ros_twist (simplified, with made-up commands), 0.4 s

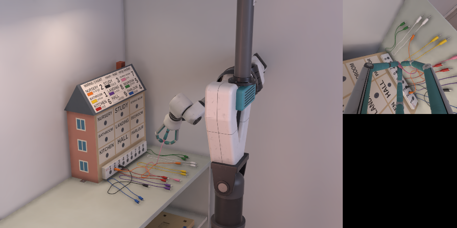R 467 -442 150, 47 -40 -79, -13 85 -51, 8, tips 0 -11 198, 9 5 199, -9 5 199. Base. Camera -472 1439 1011, 41 -85 -33, -90 -43 -1

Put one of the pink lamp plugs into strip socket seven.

twist: {linear: {x: 0.076, y: -0.026, z: -0.066}, angular: {x: -0.61, y: -0.16, z: 1.18}}
gripper: {position: 0.000}
thumb: {thumb_x: 0.000, thumb_y: -0.002, thumb_z: 0.000}
index: {index_x: -0.001, index_y: 0.002, index_z: 0.000}
middle: {middle_x: 0.002, middle_y: 0.002, middle_z: -0.002}
cmd_vel: {linear: {x: 0.000, y: 0.000}, angular: {z: 0.000}}
